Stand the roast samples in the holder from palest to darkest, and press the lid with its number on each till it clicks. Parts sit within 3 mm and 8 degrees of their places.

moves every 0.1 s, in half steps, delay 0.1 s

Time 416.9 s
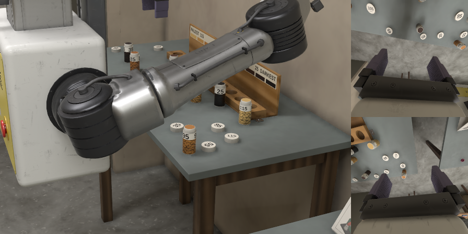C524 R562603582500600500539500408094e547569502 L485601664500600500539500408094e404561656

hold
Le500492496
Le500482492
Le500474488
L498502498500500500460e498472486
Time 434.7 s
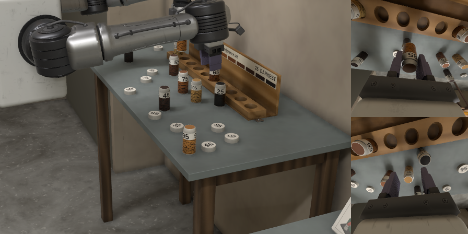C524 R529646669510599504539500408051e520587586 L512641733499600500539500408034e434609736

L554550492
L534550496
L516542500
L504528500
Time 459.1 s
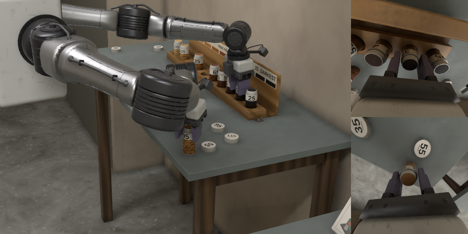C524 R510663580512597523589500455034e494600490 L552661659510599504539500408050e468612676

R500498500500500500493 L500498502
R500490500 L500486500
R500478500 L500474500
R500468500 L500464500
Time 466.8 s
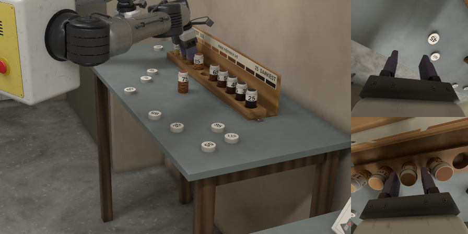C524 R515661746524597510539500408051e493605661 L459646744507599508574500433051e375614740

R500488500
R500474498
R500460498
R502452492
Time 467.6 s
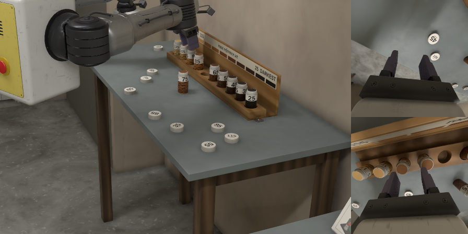C524 R516648737524596510539500408051e507596651 L460646744507599508574500432051e376614740

R515484394 L528506466502508496500
R515488386 L542506450504510494500
R517494382 L557508432506514492500
R519496382 L565508421506518492500e556502480
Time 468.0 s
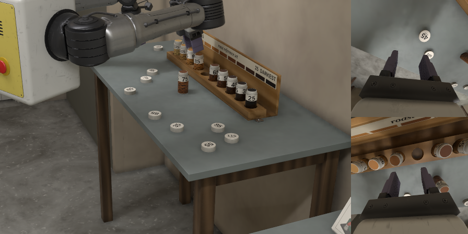C524 R519646715525596511539500408051e525591631 L468647734512599510569499427051e382616738

R517498382 L571508415506518492500
R517498384 L571506415506518490500
R517498384 L571508415506520490500
R517500384 L571508413506520490500
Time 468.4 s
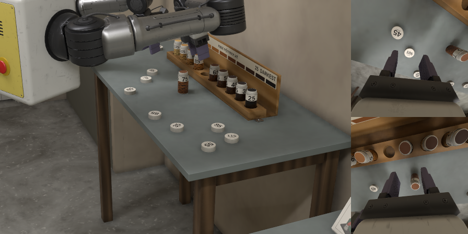C524 R523645691524596511539500408051e536589609 L482649717520597512558499419051e396617732

R517502384 L573508413506518490500
R517502384 L573508415506518490500e566500457
R517502382 L567508419506518490500e562496457
R517502384 L561506425506518490500
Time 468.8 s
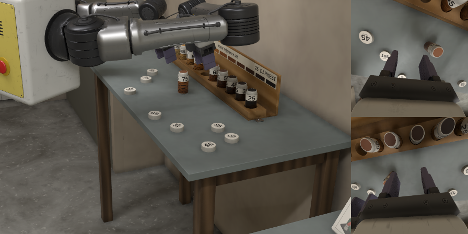C524 R526645667524596511539500408051e541590585 L497650699528595514547499412051e410617724

R517502384 L551506438506514492500
R517500386 L536506454504510496500
R517500386 L522506474502506498500
R515502388 L510504488
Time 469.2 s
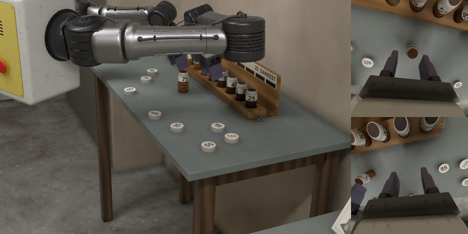C524 R530645643524596510539500408051e539593560 L506652689532594514539500408051e417618717

R515502392 L502502498500500498500
R513502400
R511500420 L500500500
R509500440
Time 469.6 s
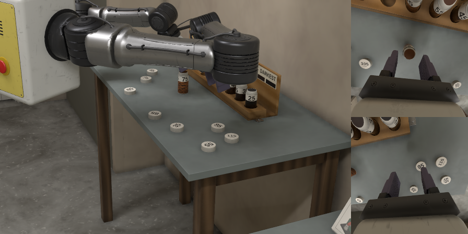C524 R533645623524596510539500408051e531597537 L506652688533593514539500408051e417618717

R506500466
R504502484
hold
R500500498
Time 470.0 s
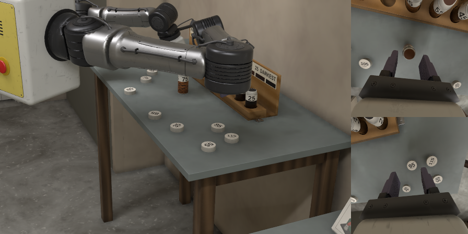C524 R534645618524597510539500408051e529598532 L506652689533593514539500408051e417618717

hold
hold
R498512500 L500516500
R496528498 L500534500
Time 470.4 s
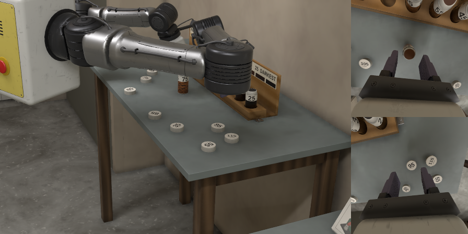C524 R534646618524597510539500408051e528598532 L506653689533593514539500408051e417619717

R490552494500498502500 L500546500
R486570492 L500544500
R484576492498500502500 L500532500
R486570494 L500520500500500500479
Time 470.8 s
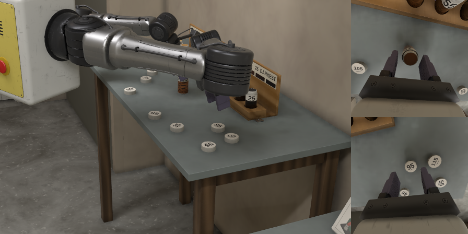C524 R531659616523597510539500408051e529600532 L506661689533593514539500408051e417623716

R492552496500500502500 L500510500
R496532498
R498514498
L500500500
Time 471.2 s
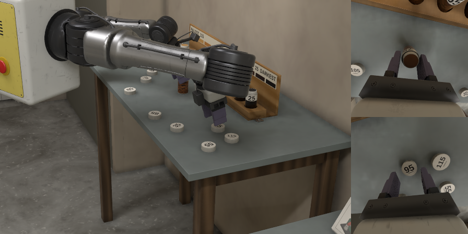C524 R530667616522597510539500408051e529601533 L506663689533593514539500408035e416624716

L500500500500500500492
L500498500
L502488502
L506474508500500500504
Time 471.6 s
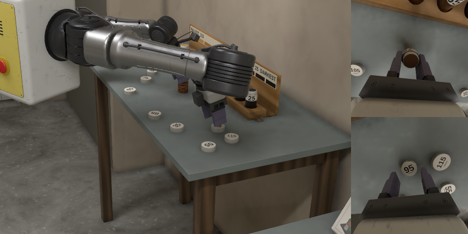C524 R530667616522597510539500408051e529601533 L506662689533593514540500408034e417624716

L516460520
L528454536
L544460558e522462492
L557472574e526462484
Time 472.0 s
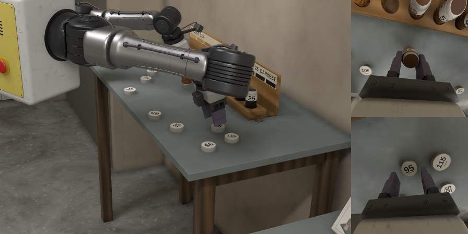C524 R530667616522597510539500408051e529601533 L512654696533593514539500408034e419618715

L563486585
L561494583
L551500570
L540504552
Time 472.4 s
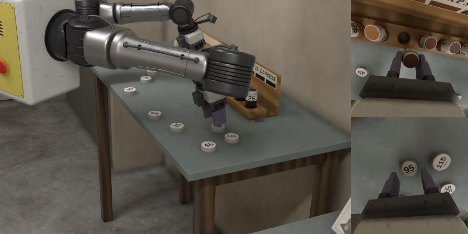C524 R530667616522597510539500408051e529601533 L524652712533594514539500408034e427613708

L524506530
R500500500 L512506514
hold
hold
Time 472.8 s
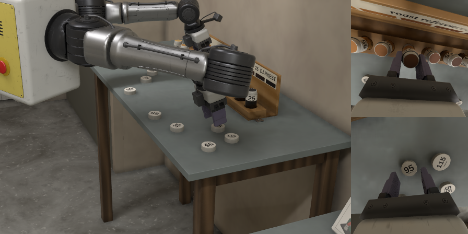C524 R530667616522597510539500408051e529601533 L527653717533593514539500408034e430612704

L500500500
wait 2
R500514500 L500512500
R500528500 L500524500
R500532500 L500532500
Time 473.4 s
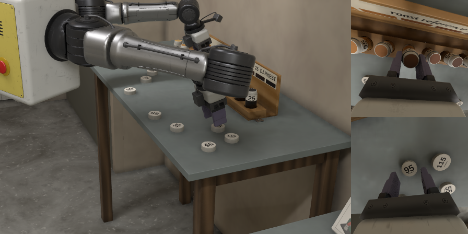C524 R530669616522597510539500408051e529601534 L527654717533593514540500408034e430613704

R500526500500500500479 L500534500
R500518500 L500528500
L500518500500502500517
R500502500 L500508500
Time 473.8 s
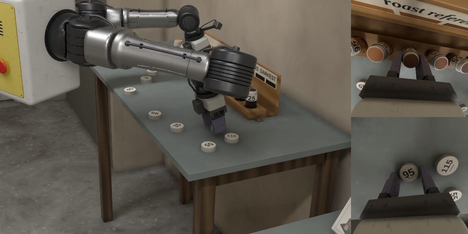C524 R530673616522597510539500408050e530602535 L527661717533593514539500408034e430616703

L500504500
hold
hold
hold
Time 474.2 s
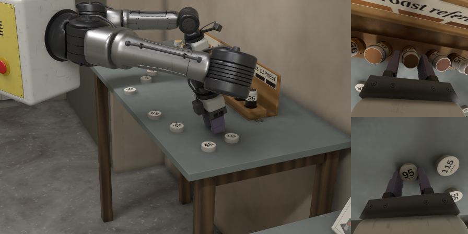C524 R530673616522597510539500408038e530602535 L527661717533593514539500408051e430616702

hold
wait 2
R500488502 L500488500
R500474508 L500472502
R498460524e512486518 L494448508
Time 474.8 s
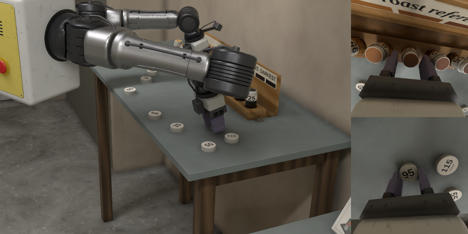C524 R530671616522597510539500408038e530602535 L527659717533593514539500408051e430615703

R496454544e524482538 L484434518
R491456572 L468438534500500502500
R489464592 L452458550e460482558
R487472608 L435476563498498504500e445490566
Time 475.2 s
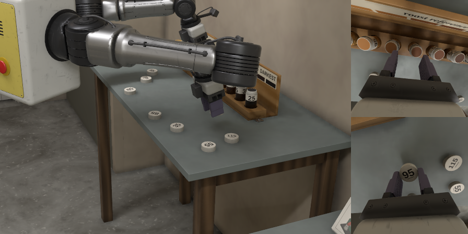C524 R528662630522597509539500408038e536598548 L521647723532594514539500408051e424610712

R487478614 L425490575498500504500e435502567
R485480618 L419502581498500506500e429506563
R485480616 L417508581498500506500
R487482616 L417514581
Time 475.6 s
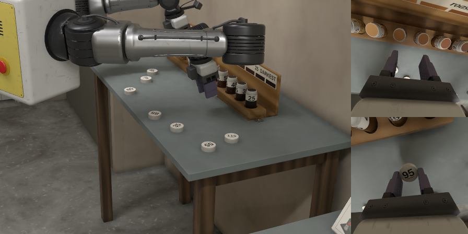C524 R525658653522597509539500408038e541595574 L504647739529595513539501408051e410611725

R487482616 L417516579498500504500
R485482616 L417520581498500504500
R487482616e483484612 L417522581498500504500
R487484616 L417524581498500506500
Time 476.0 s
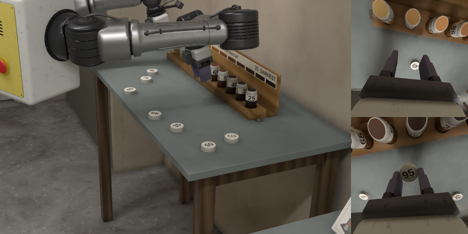C524 R522654678522597509539500408038e539592598 L487651755527596512539500408051e395614733

R487482616 L419524581498500506500e440502525
R487484616 L419524581498500504500
R487484616 L417524581498500504500
R487486616 L415526581498500504500
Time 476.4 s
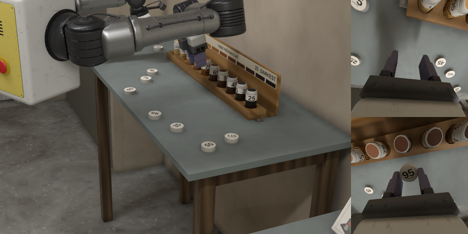C524 R519651702522597509539500408038e531591620 L470655772523597510539500408051e383615738

R487486614 L417526581498500506500
R487490616 L417524581
R487492614 L419524579498500504500
R487490610 L421524577498500504500
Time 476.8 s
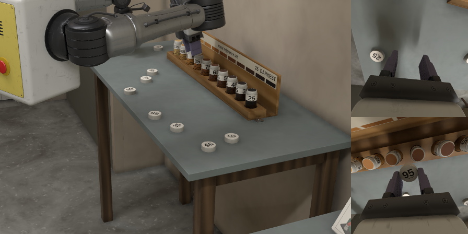C524 R516648726522597509539500408038e517593641 L453661789520598508539500408051e375617740

R489492602 L429522571498500504500
R493494582 L444520558500500504500e494494502
R495494560 L458520542e498494502
R500494534 L476516524
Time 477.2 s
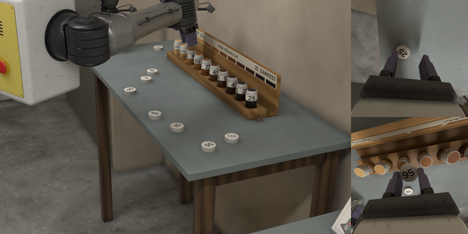C524 R514647743522597509539500408038e499596658 L440665801518598508539500408051e373616740

R502496516 L488514510
L498508502
hold
R500500500
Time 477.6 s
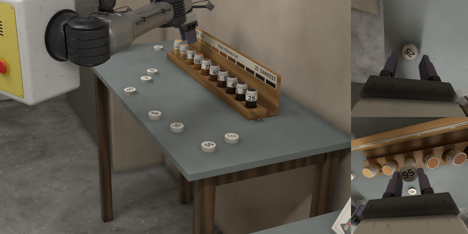C524 R514646745522597510539500408038e495597660 L438667802518598508539500408051e373617740

hold
L500500500
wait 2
R500516500 L500514500
R500534500 L500528500
R498542500 L500534498
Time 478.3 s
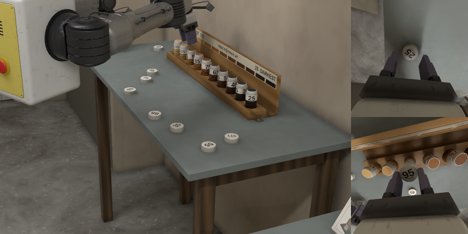C524 R514649745522597509539500408038e495598660 L438670803518598508539500408051e374618740

R498538500 L500528498500500502479
R500536498 L500516500
R500534498 L500508500
R498530496
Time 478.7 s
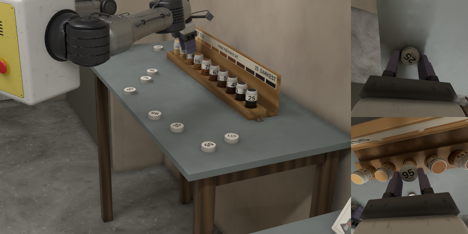C524 R514656746523597510539500408038e495602660 L439673802517598508539500408039e375620739

R496534494 L498502500
R496536492
R496534492498500504515
R496524496 L496502496498500500490
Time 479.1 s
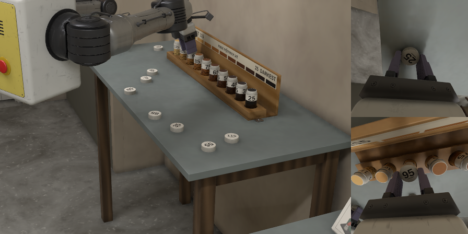C524 R514656746524596511539501408038e496602659 L439673803517598508539501408038e375620739

R496512498
R496510498
L498502498500498500500
hold
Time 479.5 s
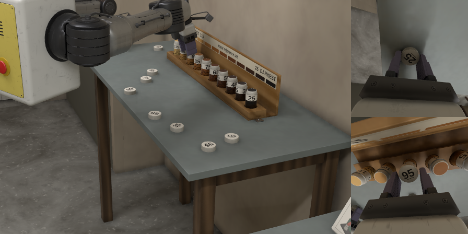C524 R513657746522597510539500408053e494603660 L438673803517598507539500408038e375620739

L500502500500500500500
hold
hold
R500478500
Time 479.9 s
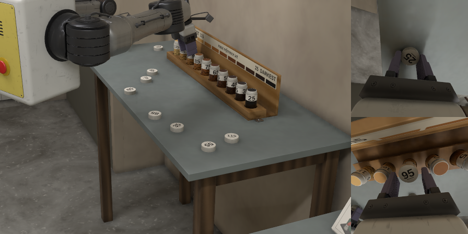C524 R514657746522597510539500408053e494603660 L438673803517598508539500408038e375620739

R502462500500500498500
R512466504504500488500
R522486508508500480500
R526496510510500474500
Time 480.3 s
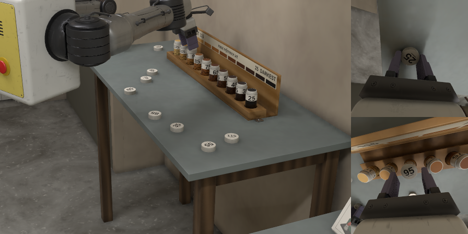C524 R516651746529595512539500408053e495599660 L438673803517598508539500408038e375620739

R524496510510500474500
R516496506508500484500
hold
R502500500
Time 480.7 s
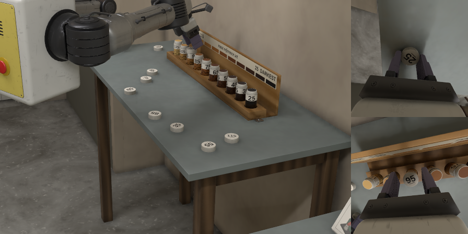C524 R519650748540590517539500408053e497598659 L438673803517598508539500408038e375620739

R500502500500500500467
hold
hold
hold
hold
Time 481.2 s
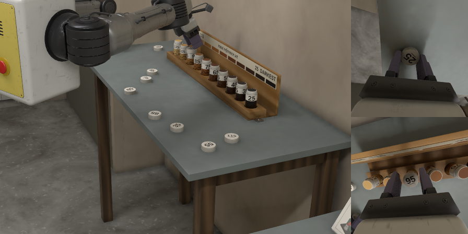C524 R519651748540590517539500408035e497598659 L438673803517598508539500408038e375620739

hold
hold
hold
R500502500
R498518498
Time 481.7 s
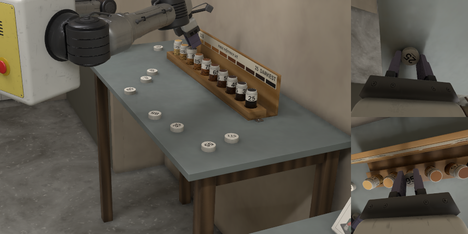C524 R519651748540590517539500408020e497598659 L438673803517598508539500408038e375620739

R498536496
R498542494
R496554490498500500500
R496556490
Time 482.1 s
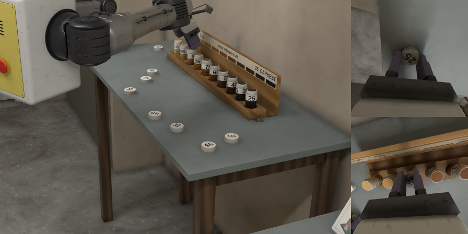C524 R519652748540590518539501408020e497599658 L439673803517598508539500408038e375620739

R496550492
R498526494
R500504498
R500498500
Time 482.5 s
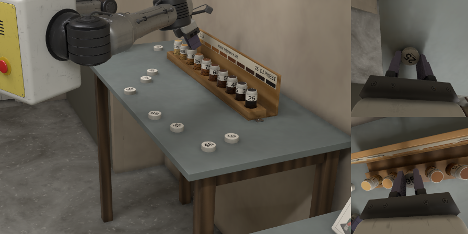C524 R519652748540590517539500408020e497599659 L439673803517598508539500408038e375620739

R500498500
hold
hold
R498490498 L500490494
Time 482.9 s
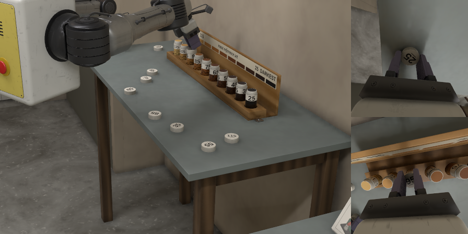C524 R519652748540590517539500408020e496599659 L438673803517598508539500408038e375620739

R494484494 L498476488
R484476484 L494458480
R472476470 L492444472
R458474452 L492434462
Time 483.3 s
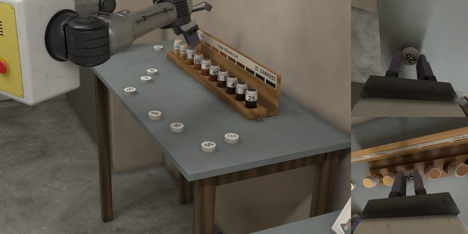C524 R517648746540590517539500408020e501594656 L438667800517598508539500408038e368618741

R450474442 L490428454
R452472444 L490424454e452470510
R462476456 L490424458e460464508
R476478474 L492428466e474470506
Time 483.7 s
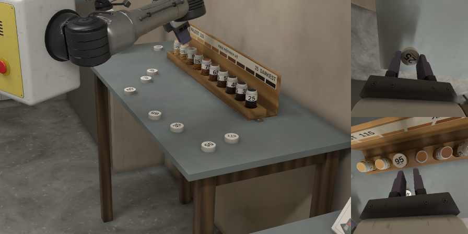C524 R508642735541590518539500408020e510587648 L436652790517598508539501408038e358612743

R488482488 L494436474e484476504
R496490496 L498448484
L498460492
L500480498
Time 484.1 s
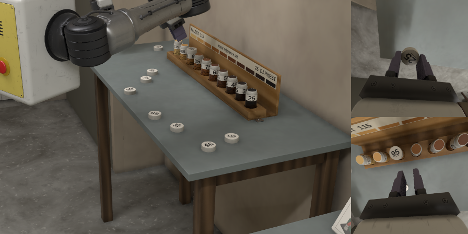C524 R506639732540590517539500408020e511585647 L435640786517598508539500408038e356608744

L500494500
hold
hold
B500500496
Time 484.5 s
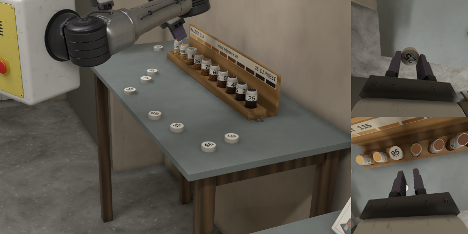C524 R506640732540590517539500408020e511585647 L435638786517598507539500408038e356607744

B500500486
B500500472
B500500457
B500500444
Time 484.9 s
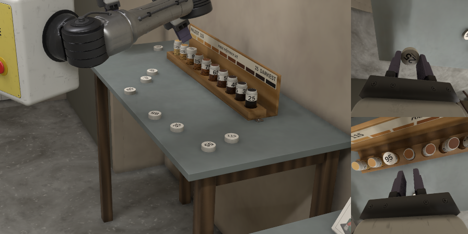C524 R514640724541590514532500405020e513585639 L447638782518598506532500405038e366607746

B500500434
B500500427
B500500424
B500500424
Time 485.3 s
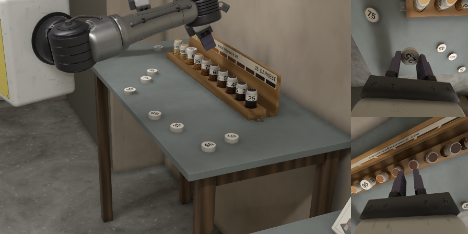C524 R536640697543590506513500401020e517585614 L482638768518598502513500401038e395607749

B500500427
B500500433
B500500443
B500500455
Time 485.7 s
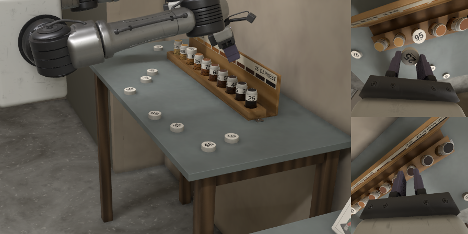C524 R550639668544590497493500400020e516585590 L512638748519598499493500400038e422607746

B500500469
B500500485
hold
hold
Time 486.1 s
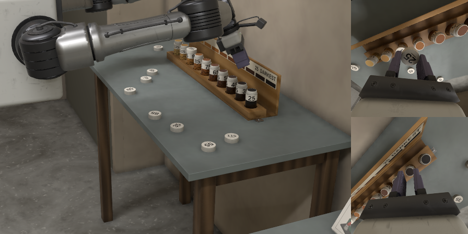C524 R554640659543590495487500401020e515585583 L520638741519598498487500401038e430607744

hold
hold
R498500490 L504502490500498500500
R494500480 L508502480
